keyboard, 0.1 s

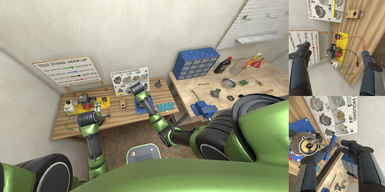R -37 697 503, 6 60 80, 5 -80 60, 21, tips 0 -20 146, 12 19 146, -12 19 147. L -327 686 285, -21 64 74, 18 77 -62, 126, tips 0 75 145, 12 -74 147, -12 -74 147. Base. Head -12 58. Camera 1834, 0 85 53, 100 0 0

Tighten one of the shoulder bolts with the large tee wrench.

R> d4 f1 s2 q12 x1
